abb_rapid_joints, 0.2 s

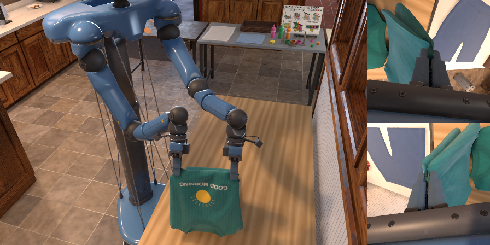R joints -13 26 106 -28 -115 -42, 590 -198 1179, 30 -37 -88, -55 69 -47, 8. L joints -17 58 44 15 -79 -124, 763 -58 1180, 30 -36 -88, 55 -69 47, 8. Torso joints 843. Base. Camera 1269 -726 2034, -62 53 -58, 67 74 -4
T_ROB_R: MoveAbsJ [-12.7,25.6,105.5,-27.8,-114.9,-41.5], vmax, fine, tool0;
T_ROB_R: g_MoveTo 7.9;
T_ROB_L: MoveAbsJ [-17.4,58.0,44.5,15.1,-78.8,-123.7], vmax, fine, tool0;
T_ROB_L: g_MoveTo 8.0;
Set_torso [842.8];
Set_base [0.0,0.0,0.0];

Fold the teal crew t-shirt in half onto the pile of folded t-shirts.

T_ROB_R: MoveAbsJ [-13.2,24.5,105.6,-27.9,-114.1,-40.6], vmax, fine, tool0;
T_ROB_R: g_MoveTo 6.9;
T_ROB_L: MoveAbsJ [-17.2,56.5,45.8,15.3,-78.7,-123.9], vmax, fine, tool0;
T_ROB_L: g_MoveTo 7.3;
